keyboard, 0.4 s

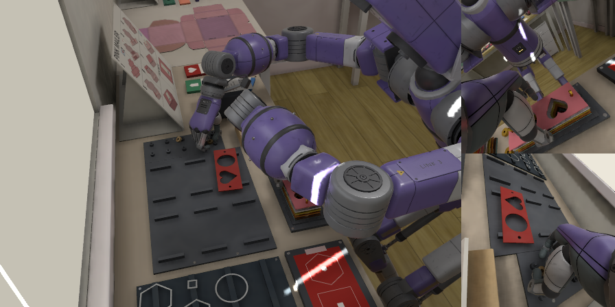R -102 719 918, 2 100 3, -50 4 -86, 12, tips 17 28 106, 18 66 108, 6 44 74, -10 40 66. L 108 666 708, 1 100 -2, -98 0 -20, 45, tips 15 -6 125, 15 -88 126, 6 -43 74, -10 -40 66. Base. Camera 717, -4 63 77, 100 7 0

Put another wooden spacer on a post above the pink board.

R> a1 r17 w4 i1 l1 x3 thumb 0 2 -1 index 0 -3 -1 middle 0 0 -1
